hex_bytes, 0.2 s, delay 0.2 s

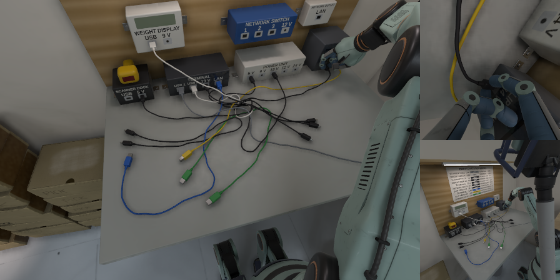R 448 484 670, -14 87 47, -22 -49 84, 18, tips 0 28 102, 13 -1 145, -10 -2 144. Base. Head -15 56. Camera 1371, 0 83 56, 100 0 0

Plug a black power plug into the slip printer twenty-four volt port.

7E18138127FB9378AEF96800800800800800800800800800800800800800800
